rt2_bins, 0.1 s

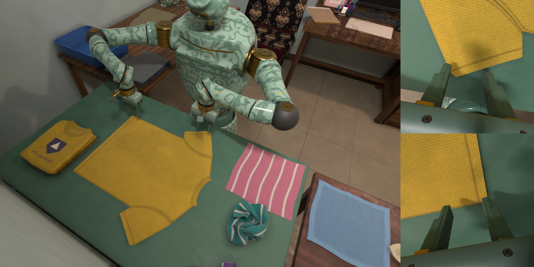R 465 -214 817, 1 0 -100, 0 -100 0, 41. L 379 117 819, 1 0 -100, 0 -100 0, 44. Base. Camera 962 391 1541, -57 -29 -77, -48 87 3

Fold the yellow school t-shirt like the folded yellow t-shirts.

0 127 128 121 129 129 128 160 128 129 121 128 128 128 154 128 128 128
